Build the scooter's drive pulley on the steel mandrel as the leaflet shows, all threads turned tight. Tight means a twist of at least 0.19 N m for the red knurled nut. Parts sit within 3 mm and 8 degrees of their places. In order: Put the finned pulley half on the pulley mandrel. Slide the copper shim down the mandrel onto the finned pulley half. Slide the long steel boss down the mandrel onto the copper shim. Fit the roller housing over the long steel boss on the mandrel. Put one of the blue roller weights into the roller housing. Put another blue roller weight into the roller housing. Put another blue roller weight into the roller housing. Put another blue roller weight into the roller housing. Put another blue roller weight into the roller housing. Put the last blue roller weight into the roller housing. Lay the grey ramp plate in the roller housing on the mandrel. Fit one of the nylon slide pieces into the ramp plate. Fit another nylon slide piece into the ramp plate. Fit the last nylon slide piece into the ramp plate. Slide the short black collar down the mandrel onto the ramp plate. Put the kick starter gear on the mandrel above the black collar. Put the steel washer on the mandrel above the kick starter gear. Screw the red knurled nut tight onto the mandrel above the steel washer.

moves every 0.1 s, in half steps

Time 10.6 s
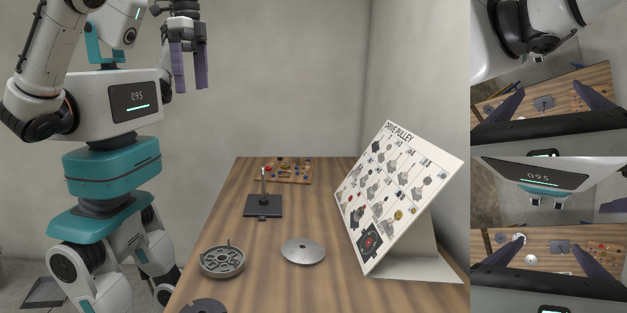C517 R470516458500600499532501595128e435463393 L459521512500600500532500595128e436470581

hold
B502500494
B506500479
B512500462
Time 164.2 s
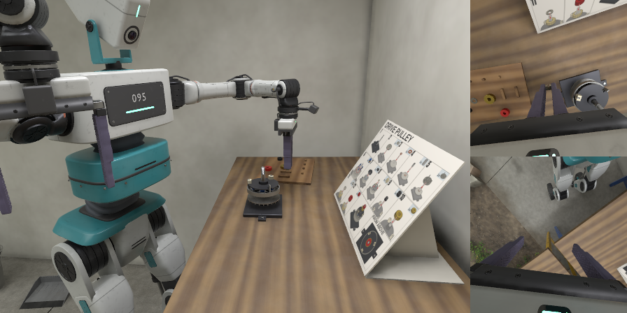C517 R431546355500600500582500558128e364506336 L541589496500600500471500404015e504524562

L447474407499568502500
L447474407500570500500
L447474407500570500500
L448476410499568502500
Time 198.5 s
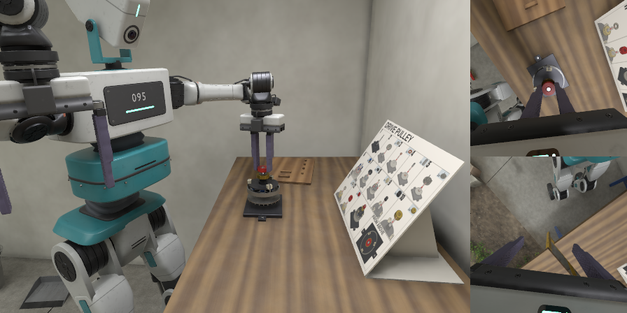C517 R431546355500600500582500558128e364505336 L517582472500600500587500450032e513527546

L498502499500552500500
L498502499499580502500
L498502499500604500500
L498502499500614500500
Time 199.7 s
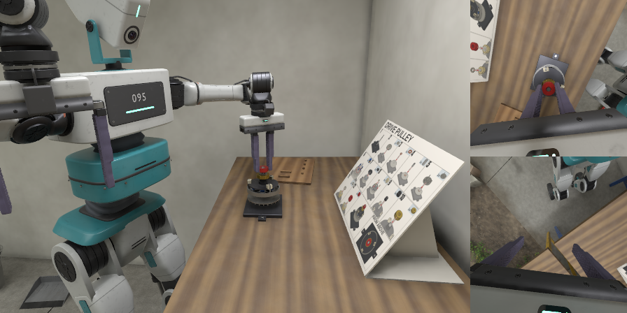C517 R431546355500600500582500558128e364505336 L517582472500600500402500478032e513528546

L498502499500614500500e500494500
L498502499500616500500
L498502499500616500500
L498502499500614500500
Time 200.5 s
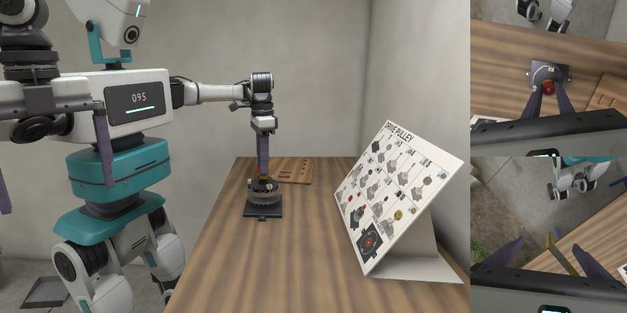C517 R431546355500600500582500558128e364505336 L517582472500600500485500599032e513528546

L498502499500616500500
L498502499500616500500
L498502499500610500500
L498502499500590500500
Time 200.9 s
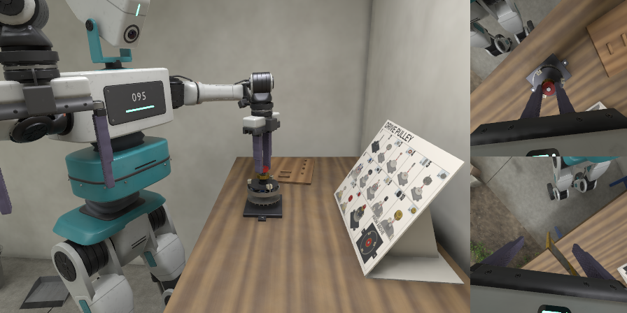C517 R431546355500600500582500558128e363505336 L517582472500600500571500570032e513528546

L498502499500564500510
L498502499500534500500
L498502499500512500500
hold
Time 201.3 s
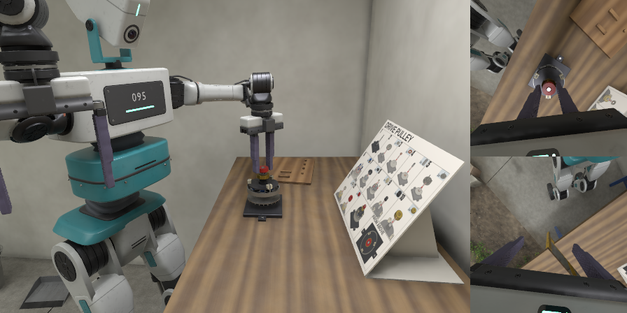C517 R431546355500600500582500558128e363505336 L517582472500600500586500552042e513528546

L500502500
hold
L502500501500496500500
L502500501500476500500
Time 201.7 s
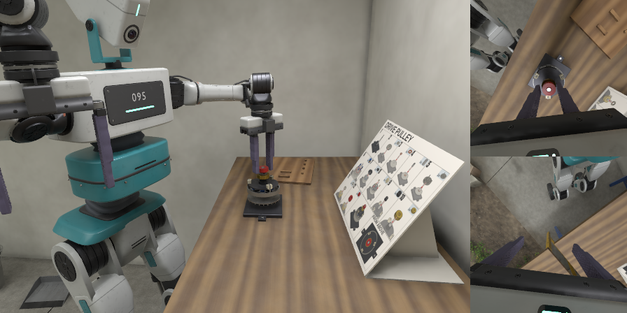C517 R431546355500600500582500558128e363505336 L517582472500600500585500553042e513528546

L500500500500450500500
L500498500500420500500e501492498
L500498500500396500500
L500500500500388500500
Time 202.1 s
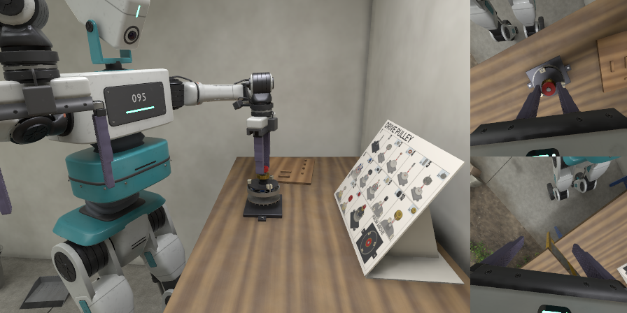C517 R431546355500600500581500558128e364505336 L517582472500600500543500590042e513527546

L500500500500386500500
L500500500500386500500
L500500500500386500500
L500500500500386500500
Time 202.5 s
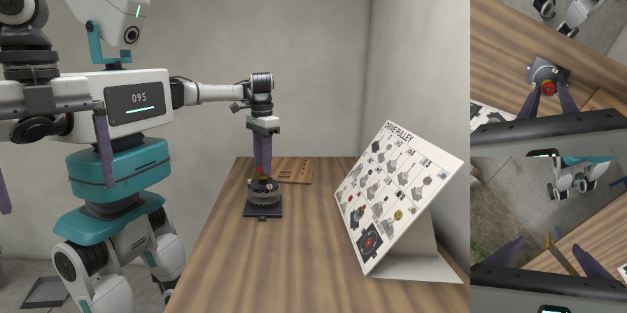C517 R431546355500600500581500558128e364505336 L517582472500600500449500586042e513528546

L500500500500386500500e500492500
L500500500500386500500
L500500500500386500500
L500500500500386500500
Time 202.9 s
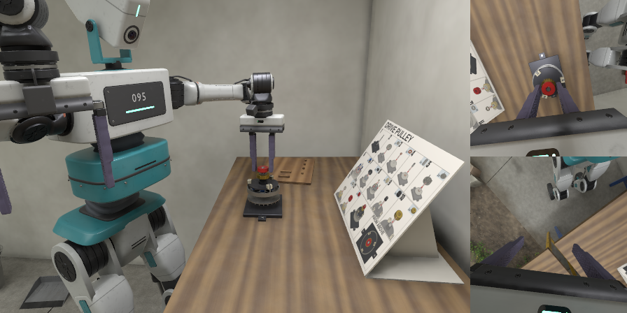C517 R431546355500600500582500558128e364505336 L517582472499600500401499516042e513527546

L501500498500386500500
L498500499501386498500
L500500500501386498500
L500500500498386499500
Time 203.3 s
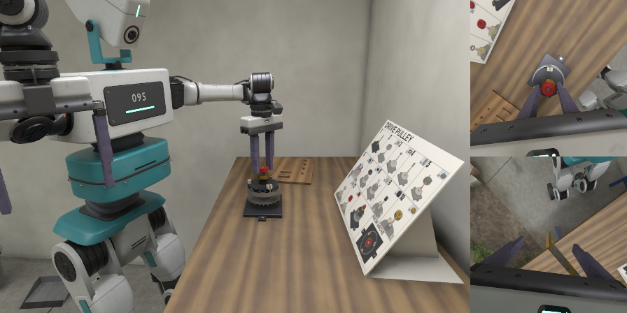C517 R431546355500600500582500558128e364505336 L517582472500600500424500435042e513528546

L500500500500386500500
L500500500500386500500e500496500
L500500500500386500500
L500500500500386500500
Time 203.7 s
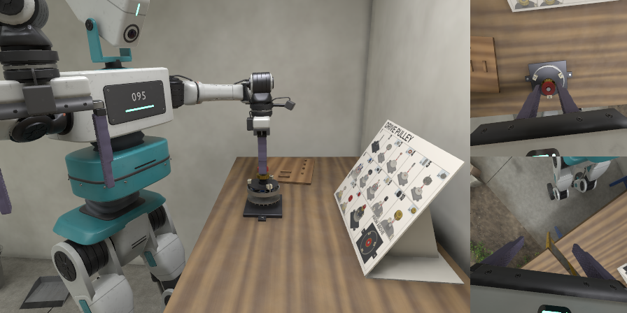C517 R431546355500600500582500558128e363505336 L517582472500600500502500400042e513528546

L500500500500386500500
L500500500500386500500e501492498
L500500500500388500500
L500498500500410500500
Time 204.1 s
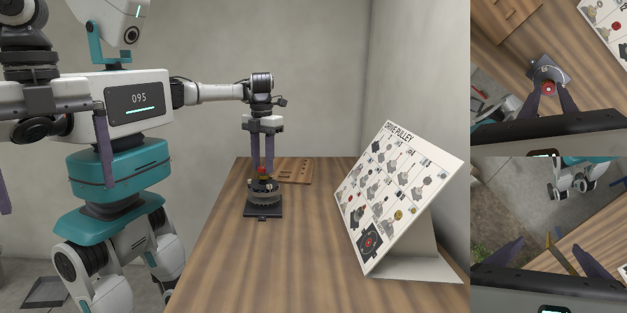C517 R431547355500600500582500558128e364506336 L517582472500600500570500428042e513527546

L500498500500436500480
L500500500500466500500
hold
L500500500500498500500
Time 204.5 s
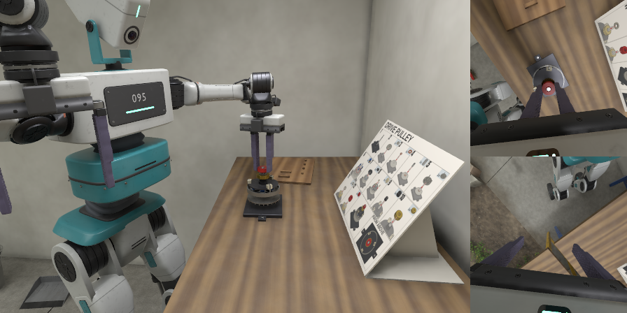C517 R431546355500600500582500558128e364505336 L517582472500600500588500453032e513527546

hold
hold
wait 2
L500500500500526500500
L500500500500554500500
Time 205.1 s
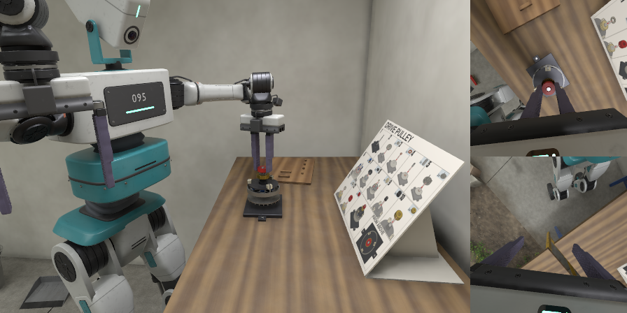C517 R431546355500600500582500558128e364505336 L517582472500600500581500441032e513527546

L500500500500580500500
L500500500500602500500
L500500500500612500500
L500500500500614500500
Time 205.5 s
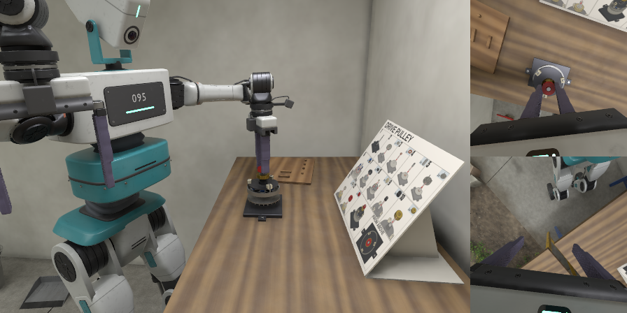C517 R431546355500600500582500558128e364505336 L517582472500600500517500401032e513528546

L500500500500614500500e500496500
L500500500500614500500
L500500500500614500500
L500500500500614500500
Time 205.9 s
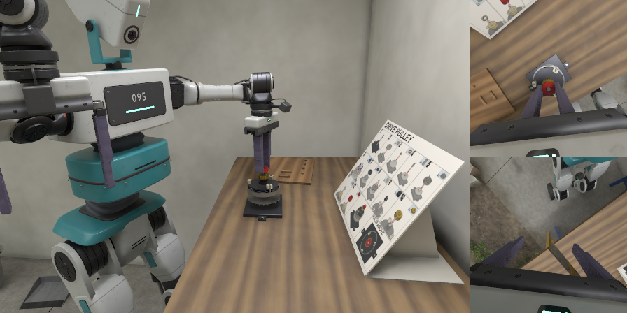C517 R431546355500600500582500558128e364505336 L517582472500600500436500423032e513528546

L500500500500614500500
L500500500500616500500
L498500499500616500500e500496500
L498502499500614500500
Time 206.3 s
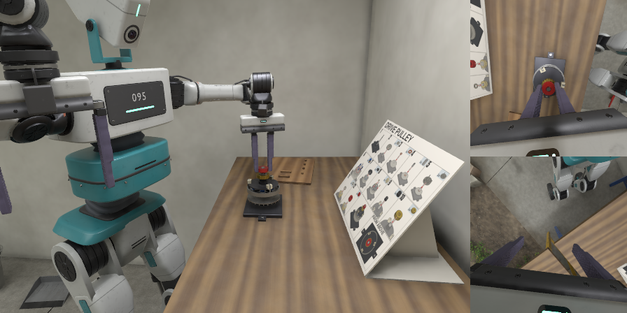C517 R431546355500600500582500558128e363505336 L517582472500600500400500501032e513528546

L498502499500614500500
L498502499500614500500
L498502499500614500500
L498502499500614500500
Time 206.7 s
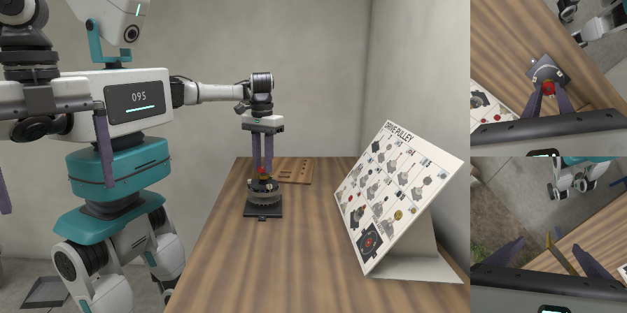C517 R431546355500600500582500558128e363505336 L517582472500600500436500577032e513528546

L498502499500616500500e501492498
L498502499500616500500
L498502499500614500500
L498502499500614500500
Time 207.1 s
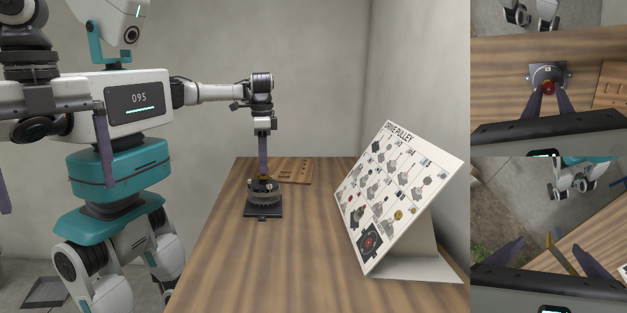C517 R431546355500600500582500558128e364505336 L517582472500600500507500600032e513527546

L498502499500614500500
L498502499500610500500
L498502499500590500500
L497500501500566500510
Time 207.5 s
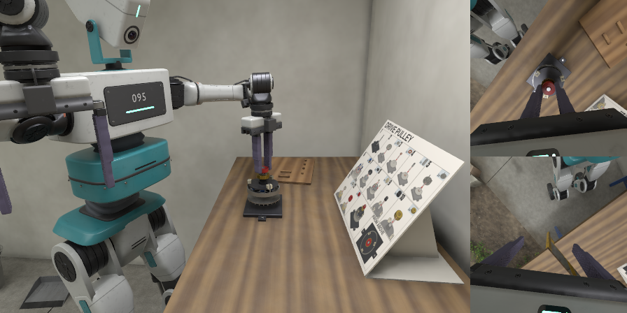C517 R431546355500600500582500558128e364505336 L517582472500600500580500561032e513528546

L497500501500536500500
hold
hold
L500500500
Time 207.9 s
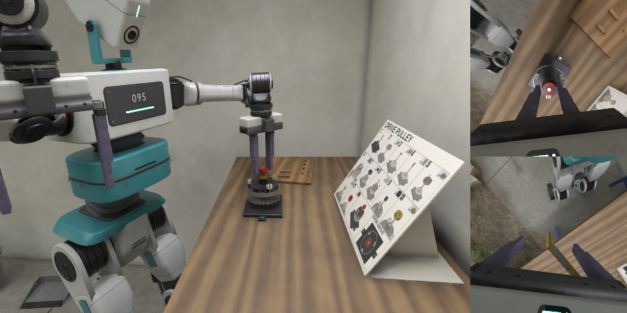C517 R431546355500600500582500558128e364505336 L517582472500600500585500552042e513528546

hold
L502502501500496500500
L500500500500476500500
L500500500500450500500
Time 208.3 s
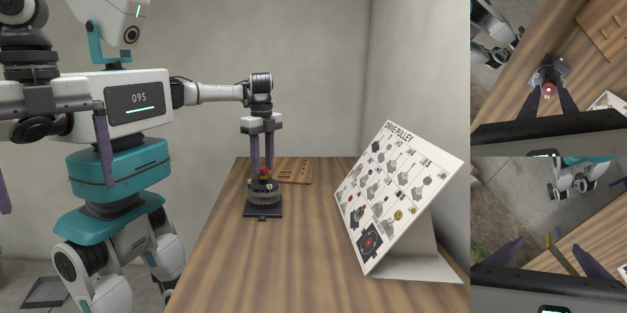C517 R431546355500600500582500558128e364505336 L517582472500600500581500559042e513528546

L500500500500420500500e500496500
L500500500500398500500
L500500500500388500500
L500500500499386502500
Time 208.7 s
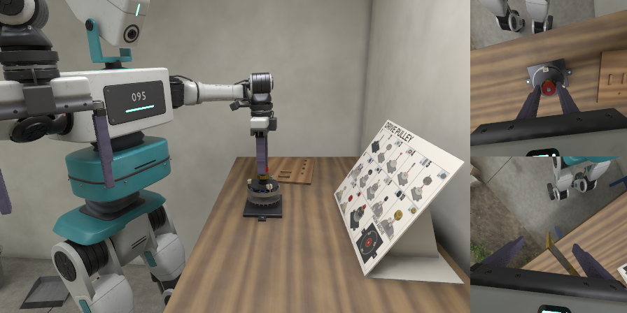C517 R431546355500600500582500558128e363505336 L517582472500600500522499597042e513528546

L500500500500386500500e500496504
L500500500500386500500
L500500500500386500500
L500500500500386500500
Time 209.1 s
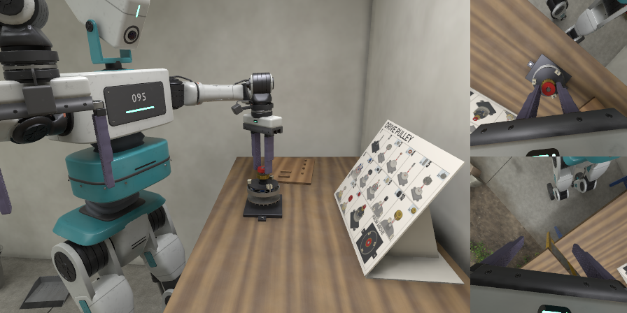C517 R431546355500600500582500558128e364505336 L517582472500600500431500573042e513528546

L500500500500386500500
L500500500500386500500
L500500500500386500500e500492500
L500500500500386500500
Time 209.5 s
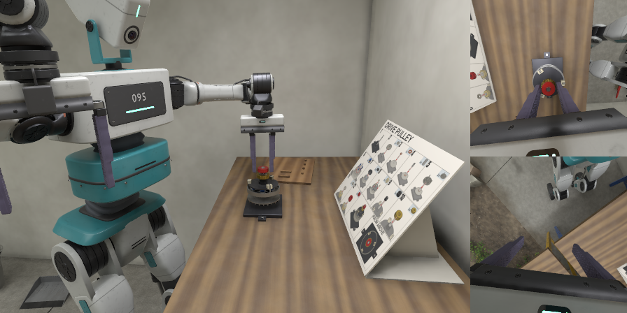C517 R431546355500600500582500558128e364505336 L517582472500600500400500494042e513527546

L500498500499386497500
L500500500501386498500
L500500500500386500500
L501500498500386500500
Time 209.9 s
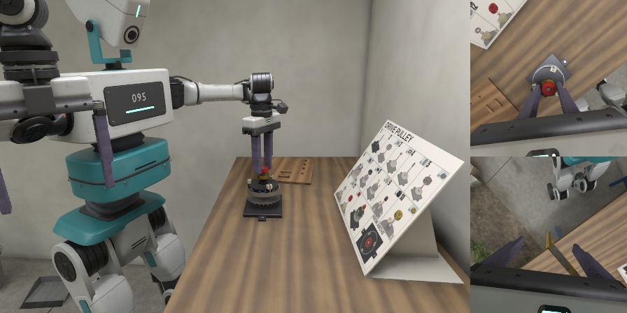C517 R431546355500600500582500558128e364505336 L517582472500600500440500420042e513528546

L500500500500386500500
L500500500500386500500
L500500500500384500500
L500500500500384500500e500492500
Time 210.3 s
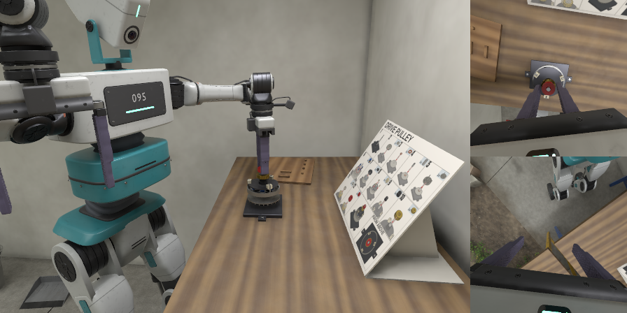C517 R431546355500600500582500558128e364505336 L517582472500600500524500403042e513528546

L500500500500386500500
L500500500500390500500
L500500500500410500500
L500500500500436500480
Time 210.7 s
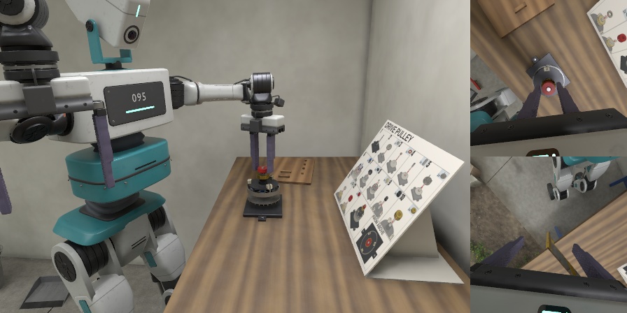C517 R431546355500600500582500558128e364505336 L517582472500600500583500445042e513527546

L500500500500466500500
hold
hold
hold
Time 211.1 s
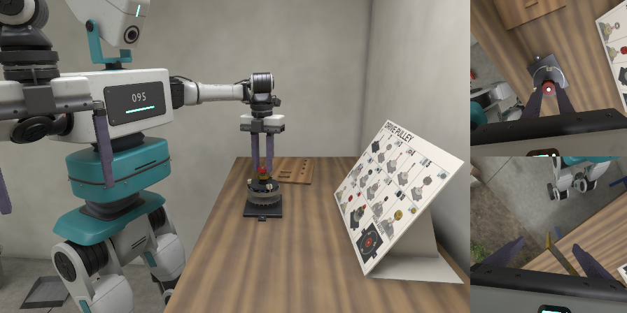C517 R431546355500600500582500558128e364505336 L517582472500600500588500453032e513528546

hold
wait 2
L498500499500524500500
L498500499500552500500
L500500500500580500500
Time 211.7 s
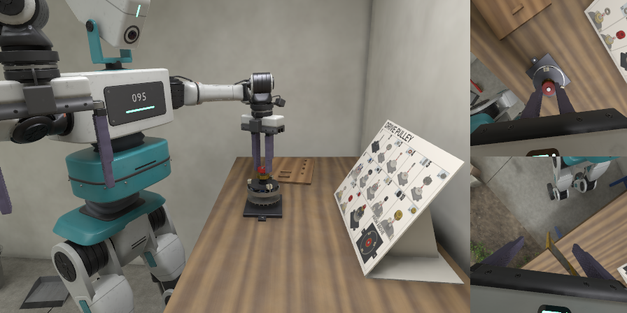C517 R431546355500600500582500558128e364505336 L517582472500600500572500431032e513528546

L500500500500602500500
L500500500500612500500
L500500500500614500500e500496500
L498500499500616500500
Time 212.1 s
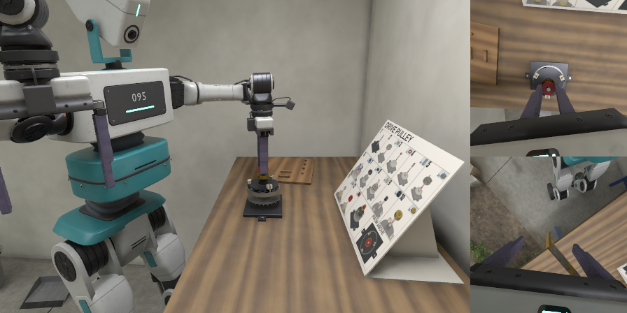C517 R431546355500600500582500558128e364505336 L517582472500600500496500400032e513528546

L498500499500616500500
L498500499500614500500
L498500499500614500500
L498500499500614500500
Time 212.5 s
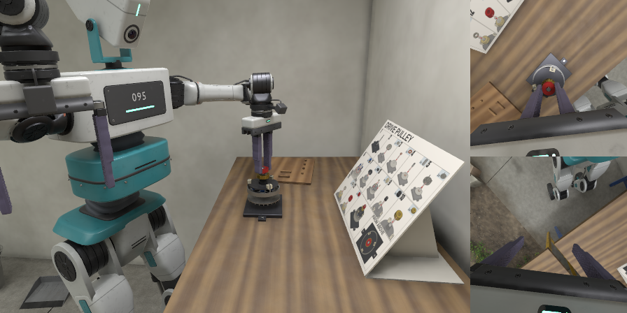C517 R431546355500600500582500558128e363505336 L517582472500600500428500431032e513528546

L498500499500614500500e500496500
L498500499500614500500
L498500499500614500500
L498500499500616500500
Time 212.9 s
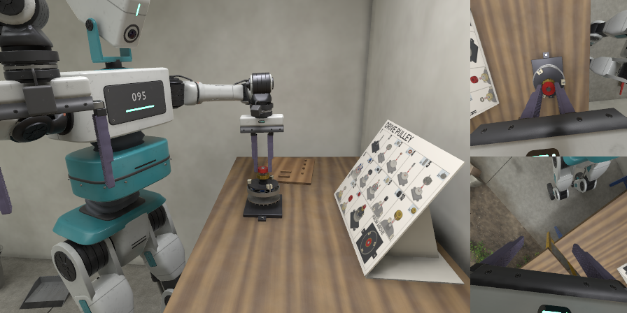C517 R431546355500600500582500558128e363505336 L517582472500600500402500522032e513528546

L498500499500616500500
L498500499500614500500
L498500499500614500500e500496500
L498500499500614500500
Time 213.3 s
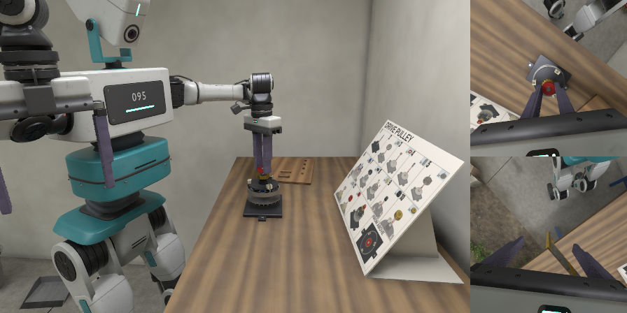C517 R431546355500600500582500558128e363505336 L517582472500600500454500589032e512528546

L498500499500614500500
L498500499500614500500
L498500499502616501500
L498500499502616501500
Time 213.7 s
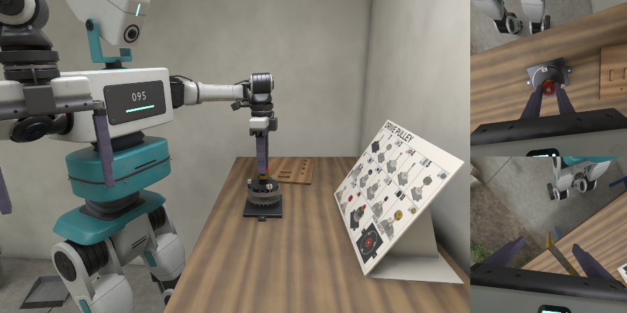C517 R431546355500600500582500558128e363505336 L517583472500600500539500592032e513528546

L498500499500610500500e501492498
L498500499500590500500
L498500499500564500510
L498500499500534500500
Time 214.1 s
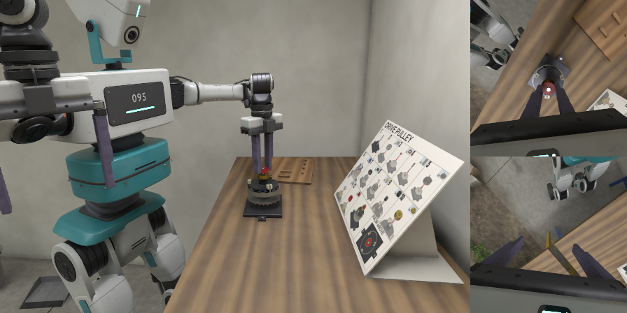C517 R431546355500600500582500558128e364505336 L517583472500600500582500557032e513527546

L498500499500512500500
hold
L500500500500496500500
L502500501500474500500
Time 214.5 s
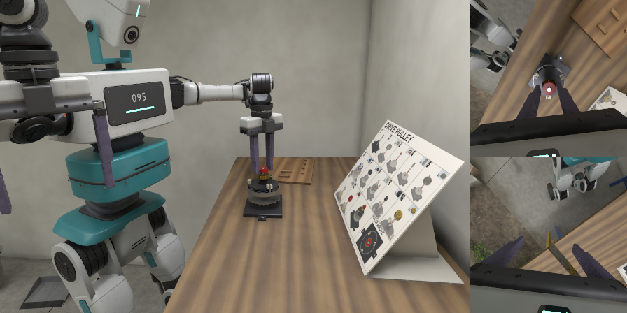C517 R431546355500600500582500558128e364505336 L517583472500600500584500555042e513527546

L502500501500448500500
L500500500500420500500
L500500500500398500500
L500500500500388500500
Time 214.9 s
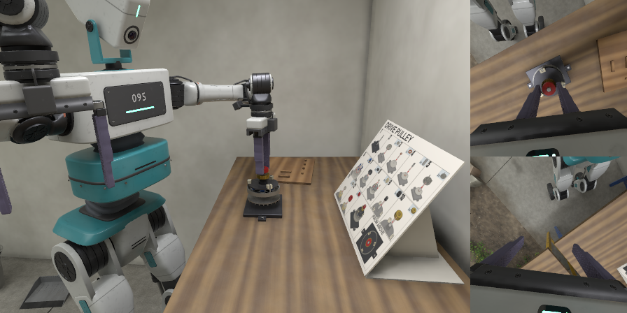C517 R431546355500600500582500558128e364505336 L517583472500600500543500590042e513528546

L500500500500386500500
L500500500500386500500e500498500
L500500500500386500500
L500500500500386500500
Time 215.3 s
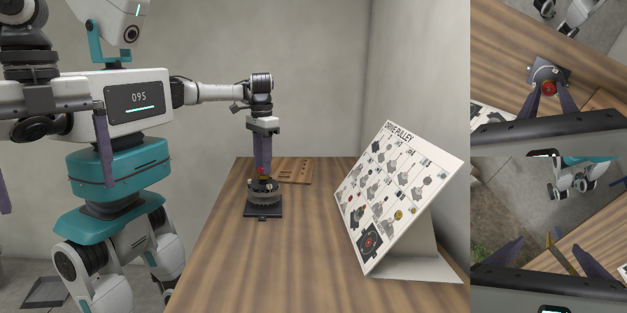C517 R431546355500600500582500558128e363505336 L517583472500600500449500586042e513528546

L500502500500386500500
L500500500500386500500e500496500
L500500500500386500500
L500500500498386499500
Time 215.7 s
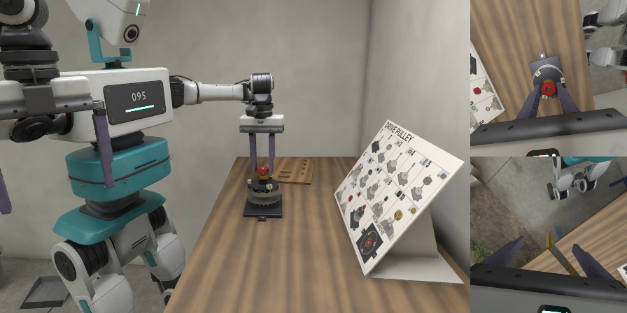C517 R431546355500600500582500558128e363505336 L517583472500600500401500516042e513528546

L500500500498386499500
L500500500500386500500
L500500500500386500500e501494498
L500500500500386500500
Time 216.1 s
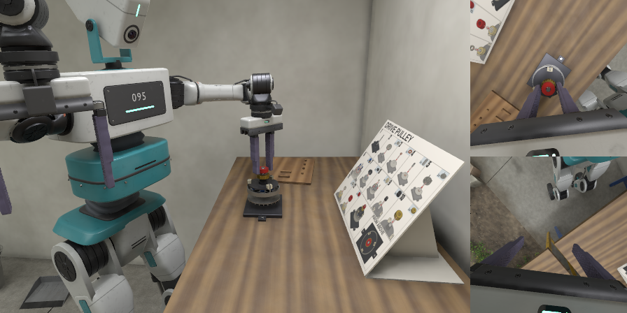C517 R431546355500600500582500558128e363505336 L517583472500600500418500443042e513528546

L500498500500386500500
L500500500500386500500
L500500500500386500500
L500500500500386500500
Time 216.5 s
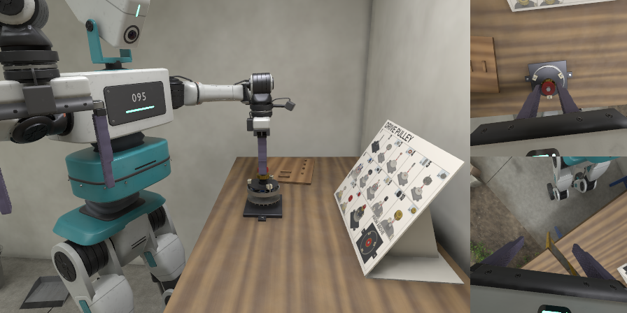C517 R431546355500600500582500558128e364505336 L517583472500600500491500400042e513528546

L500500500500386500500
L500500500500386500500e500494500
L500500500500390500500
L500500500500410500500
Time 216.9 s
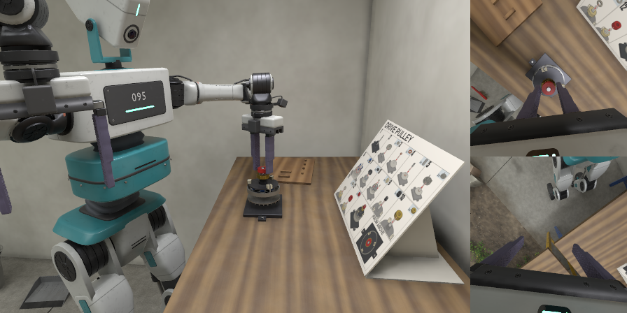C517 R431546355500600500581500558128e363505336 L517583472500600500569500428042e512528546

L500500500500434500480
L500500500500464500500
hold
hold
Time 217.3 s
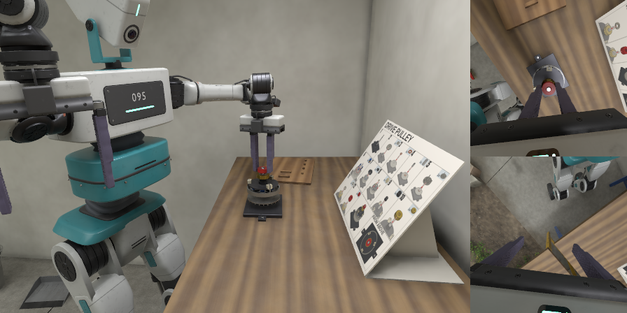C517 R431546355500600500582500558128e363505336 L517583472500600500588500453036e512528546

hold
hold
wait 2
L500500500500524500500
L500500500500552500500
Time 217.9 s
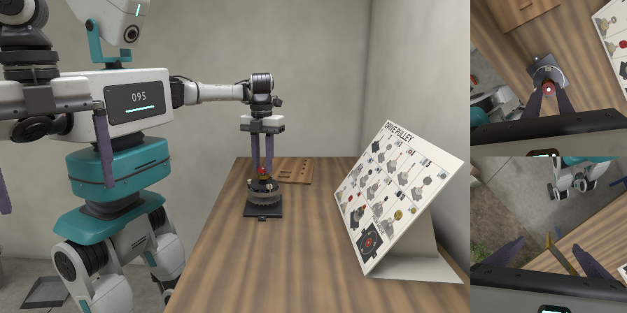C517 R431546355500600500582500558128e363505336 L517583472500600500581500442032e512528546

L500500500500580500500
L500500500500604500500
L500500500500612500500
L500500500500614500500e501492498
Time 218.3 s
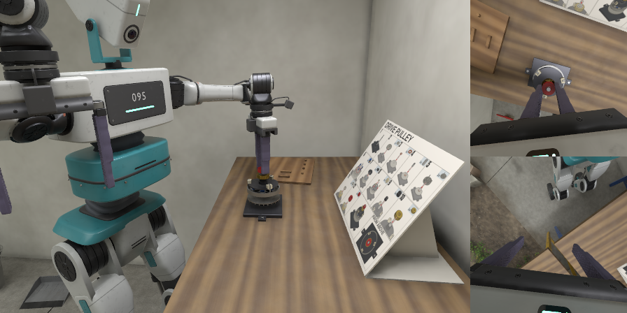C517 R431546355500600500582500558128e363505336 L517583472500600500517500402032e512528546

L500500500500614500500
L500500500500614500500
L500500500500614500500
L500500500500614500500
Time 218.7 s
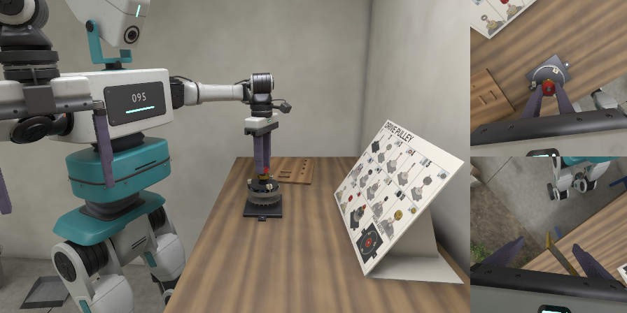C517 R431546355500600500582500558128e364505336 L517583472500600500436500423032e513528546

L500500500500616500500
L500500500500616500500
L498500499500614500500e500498500
L498500499500614500500
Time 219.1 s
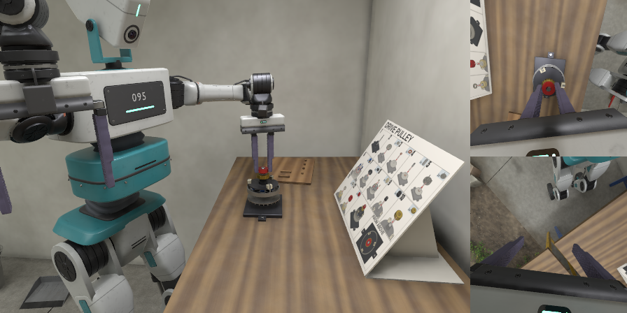C517 R431546355500600500582500558128e364505336 L517583472500600500401500490032e513528546

L498500499500614500500
L498500499500614500500
L498500499500614500500
L498500499500616500500e501494498
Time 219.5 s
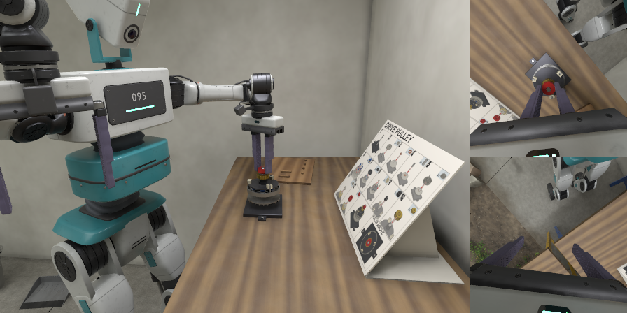C517 R431546355500600500582500558128e363505336 L517583472500600500436500577032e513528546

L498500499500616500500
L498500499500614500500
L498500499500614500500
L498500499500614500500
